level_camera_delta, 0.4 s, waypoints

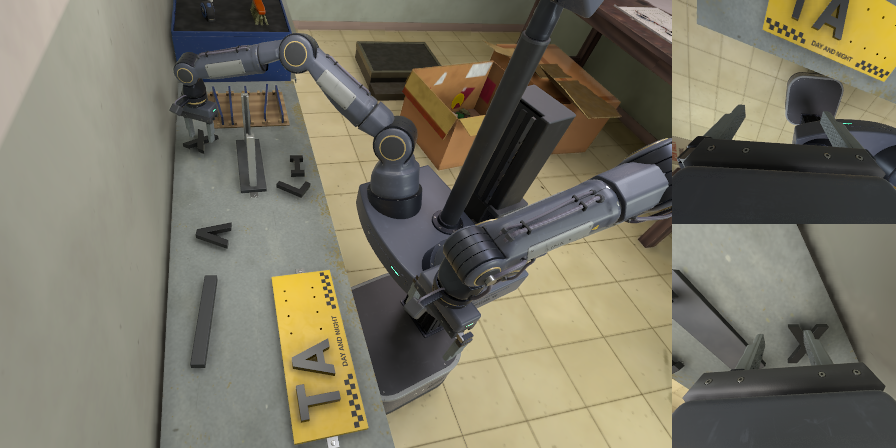R -335 825 1045, 1 100 0, -96 1 27, 56. L 251 678 353, 0 100 0, -46 0 89, 110. Base. Camera 919, 8 75 65, 99 -11 0

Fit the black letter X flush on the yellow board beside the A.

R470527566500509500500 L500500500
